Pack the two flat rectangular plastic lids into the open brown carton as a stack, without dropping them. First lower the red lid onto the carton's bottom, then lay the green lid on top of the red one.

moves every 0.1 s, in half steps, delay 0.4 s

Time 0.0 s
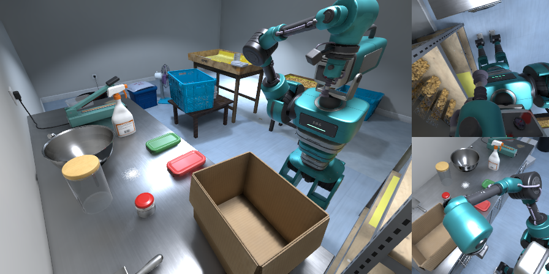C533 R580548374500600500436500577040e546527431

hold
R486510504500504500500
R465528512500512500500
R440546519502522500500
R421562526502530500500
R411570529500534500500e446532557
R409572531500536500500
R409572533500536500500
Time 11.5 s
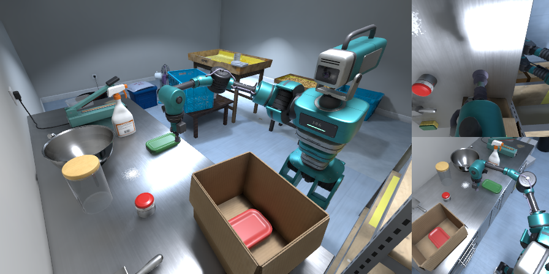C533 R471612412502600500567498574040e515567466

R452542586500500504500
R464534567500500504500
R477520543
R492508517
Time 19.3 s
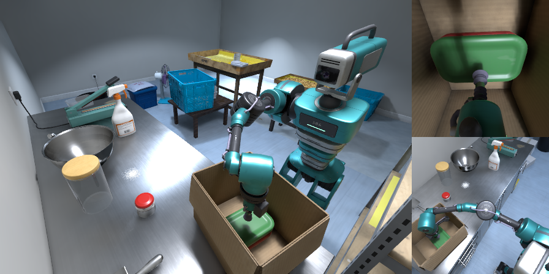C533 R530620332501600500575499566040e536571402

R520400528505500489500
R517416526505498489500
R513436521503498492500
R508460513501500494500
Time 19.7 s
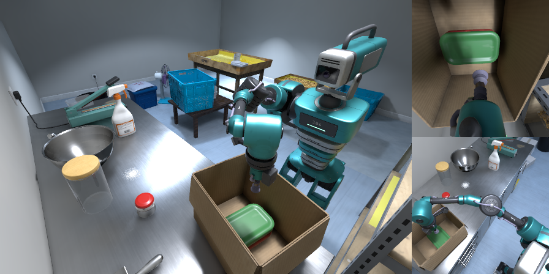C533 R533596337507600503574493567040e538559405

R503482506
hold
hold
hold
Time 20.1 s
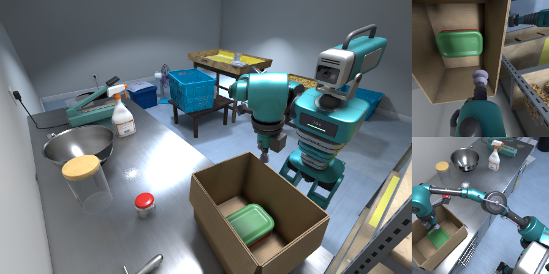C533 R537577343514599505573486567040e540552407

hold
hold
hold
hold
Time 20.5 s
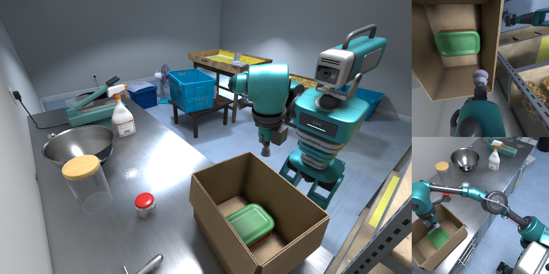C533 R537575343515599506573485567040e541551407

hold
hold
hold
hold
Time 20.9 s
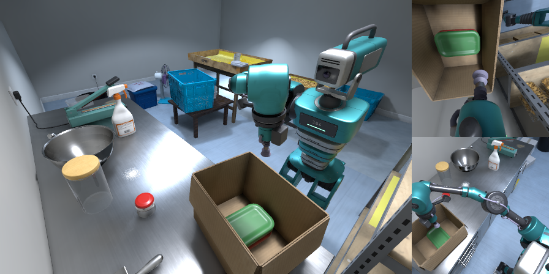C533 R537575343515599506573485567040e541551407

hold
hold
hold
hold
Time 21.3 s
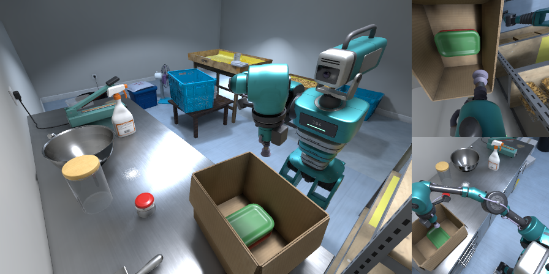C533 R537575343515599506573485567040e541551407

done
